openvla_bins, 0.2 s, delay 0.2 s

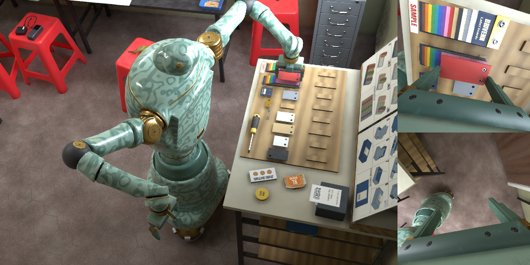R -113 320 1595, 9 57 82, -51 73 -45, 110. L 430 -265 2136, 9 57 82, 96 15 -22, 103. Base. Camera 1701, -9 -57 -82

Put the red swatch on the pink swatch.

128 128 128 128 128 128 255 129 132 133 128 128 128 219 128 128 128
